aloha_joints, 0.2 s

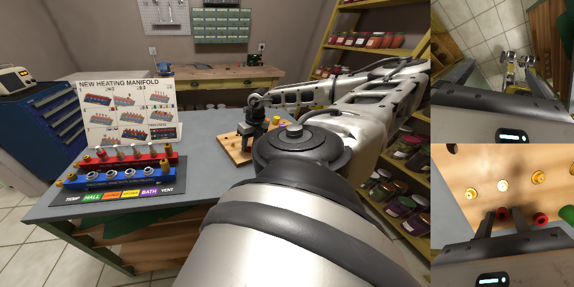R joints 72 124 -91 113 -87 70 27, 173 -553 41, 0 0 -100, -61 -79 0, 41. L joints -7 128 38 116 136 -95 43, 306 264 318, 0 0 -100, 0 -100 0, 110. Torso joints 384. Base. Head -62 38. Camera 81 -76 429, 37 -69 -62, -88 -47 0
[-0.115, 2.231, 0.663, 2.018, 2.377, -1.661, 0.755, 1.00, 1.249, 2.160, -1.594, 1.977, -1.517, 1.229, 0.468, 0.38, 0.384, 0.000, 0.000, 0.000, -1.081, 0.669]

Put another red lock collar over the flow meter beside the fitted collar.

[-0.115, 2.230, 0.663, 2.018, 2.377, -1.661, 0.755, 1.00, 1.247, 2.161, -1.599, 1.980, -1.520, 1.220, 0.470, 0.38, 0.384, 0.000, 0.000, 0.000, -1.081, 0.669]
